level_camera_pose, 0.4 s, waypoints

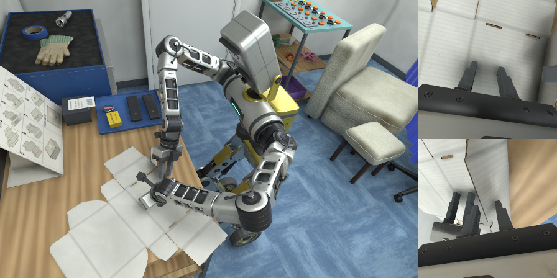R -86 834 570, -9 90 -43, 63 39 67, 30. L -140 884 495, -39 85 35, 68 1 73, 39. Base. Camera 902, 8 73 68, 99 -10 0
R478708392491590457563539567030 L465721374461585535568501573039 B500500500

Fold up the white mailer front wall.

R481710396515592465568516572030 L466725374463587534568500573040
